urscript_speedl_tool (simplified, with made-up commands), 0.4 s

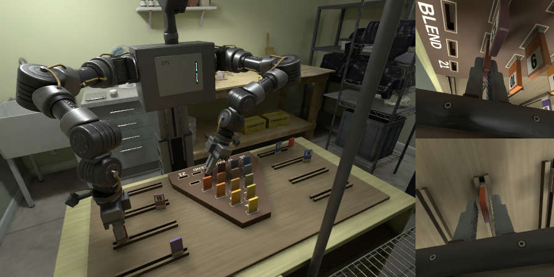R -266 504 425, 0 100 0, -41 0 91, 22. L -18 492 685, -43 88 -19, 40 0 -92, 7. Base. Camera 571, -2 46 89, 100 4 0

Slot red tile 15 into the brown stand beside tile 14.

right: speedl(in_tool([0.000, 0.000, 0.000, 0.00, 0.00, 0.00]), a=5)
right: rq_move(241)
left: speedl(in_tool([0.003, 0.001, 0.003, 0.00, 0.00, 0.00]), a=5)
left: rq_move(203)
set_base([0.000, 0.000, 0.000])
